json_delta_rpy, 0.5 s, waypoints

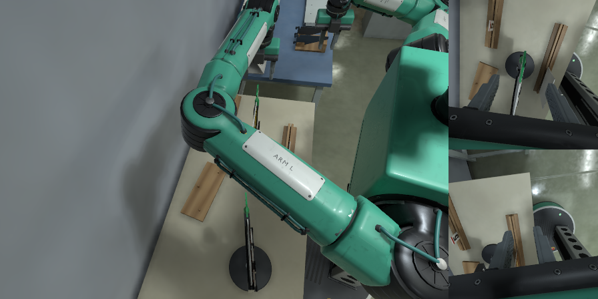R 303 -477 385, 0 1 -100, -97 -24 0, 30. L 474 -229 411, 0 0 -100, -97 -24 0, 70. Base. Camera 273 397 996, 27 -46 -84, -91 -40 -8

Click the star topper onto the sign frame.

{"right": {"position": {"x": 0.2, "y": 0.0, "z": 0.2}}, "left": {"position": {"x": 0.5, "y": -0.5, "z": 21.9}, "rotation": {"roll": 0.1, "pitch": 0.1, "yaw": 0.0}}}
